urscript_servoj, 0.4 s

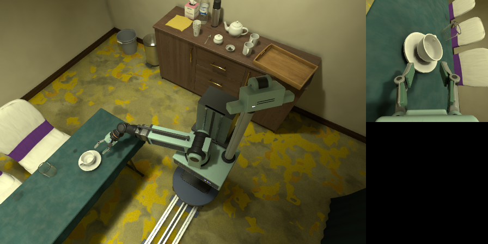R joints 75 84 36 10 56 -51 54, 352 -577 848, 77 -39 -50, 9 -71 70, 54. Torso joints 529. Base. Camera 577 235 2180, -45 -29 -84, -54 84 0
servoj([1.3167, 1.4579, 0.036, 0.010, 0.9809, -0.8915, 0.9427])
rq_move(113)
set_torso([0.529])
set_base([0.000, 0.000, 0.0000])

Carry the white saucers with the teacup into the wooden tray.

servoj([1.3447, 1.2874, 0.032, 0.007, 1.3287, -0.7969, 0.0179])
rq_move(203)
